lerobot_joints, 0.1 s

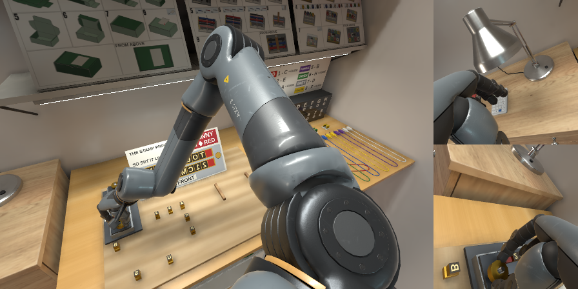R joints 110 58 -147 114 5 -22 126, 551 -143 937, 0 -1 -100, 94 34 0, 12, tips 16 27 123, 25 65 124, 6 45 64, -14 43 57. L joints 64 65 -25 116 69 -102 52, 569 209 1302, 0 0 -100, -100 0 0, 96, tips 17 13 122, 29 -106 123, 6 -107 125, -18 -107 121. Torso joints 725. Base. Head -51 38. Camera 105 -67 1493, 50 -62 -61, -78 -63 0
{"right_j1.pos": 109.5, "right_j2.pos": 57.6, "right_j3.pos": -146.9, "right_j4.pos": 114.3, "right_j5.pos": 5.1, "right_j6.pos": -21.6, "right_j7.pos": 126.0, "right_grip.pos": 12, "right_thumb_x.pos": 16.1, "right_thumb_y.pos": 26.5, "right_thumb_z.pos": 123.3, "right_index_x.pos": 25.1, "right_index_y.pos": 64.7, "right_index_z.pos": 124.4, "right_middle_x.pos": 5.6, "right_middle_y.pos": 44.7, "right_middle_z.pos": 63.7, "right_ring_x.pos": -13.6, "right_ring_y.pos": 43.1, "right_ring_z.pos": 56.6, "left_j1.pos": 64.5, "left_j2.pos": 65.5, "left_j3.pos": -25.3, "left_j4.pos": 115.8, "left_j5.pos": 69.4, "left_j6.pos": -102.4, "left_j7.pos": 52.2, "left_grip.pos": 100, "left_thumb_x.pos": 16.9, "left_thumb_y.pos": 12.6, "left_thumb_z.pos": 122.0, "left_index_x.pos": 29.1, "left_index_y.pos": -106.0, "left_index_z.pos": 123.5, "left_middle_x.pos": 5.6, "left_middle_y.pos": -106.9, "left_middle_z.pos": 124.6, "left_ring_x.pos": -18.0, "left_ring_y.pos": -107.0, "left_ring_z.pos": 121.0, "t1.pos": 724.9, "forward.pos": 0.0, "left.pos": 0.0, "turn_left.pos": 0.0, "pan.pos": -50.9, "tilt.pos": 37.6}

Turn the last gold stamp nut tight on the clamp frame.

{"right_j1.pos": 105.0, "right_j2.pos": 62.2, "right_j3.pos": -142.1, "right_j4.pos": 110.9, "right_j5.pos": -0.2, "right_j6.pos": -12.4, "right_j7.pos": 116.2, "right_grip.pos": 13, "right_thumb_x.pos": 16.1, "right_thumb_y.pos": 25.0, "right_thumb_z.pos": 123.3, "right_index_x.pos": 25.1, "right_index_y.pos": 65.3, "right_index_z.pos": 124.3, "right_middle_x.pos": 5.6, "right_middle_y.pos": 44.1, "right_middle_z.pos": 64.4, "right_ring_x.pos": -13.5, "right_ring_y.pos": 43.2, "right_ring_z.pos": 56.7, "left_j1.pos": 64.5, "left_j2.pos": 65.4, "left_j3.pos": -25.4, "left_j4.pos": 115.9, "left_j5.pos": 69.3, "left_j6.pos": -102.4, "left_j7.pos": 52.3, "left_grip.pos": 100, "left_thumb_x.pos": 16.8, "left_thumb_y.pos": 12.6, "left_thumb_z.pos": 122.0, "left_index_x.pos": 29.1, "left_index_y.pos": -106.0, "left_index_z.pos": 123.5, "left_middle_x.pos": 5.6, "left_middle_y.pos": -106.9, "left_middle_z.pos": 124.6, "left_ring_x.pos": -18.0, "left_ring_y.pos": -107.0, "left_ring_z.pos": 121.0, "t1.pos": 725.1, "forward.pos": 0.0, "left.pos": 0.0, "turn_left.pos": 0.0, "pan.pos": -50.7, "tilt.pos": 37.6}
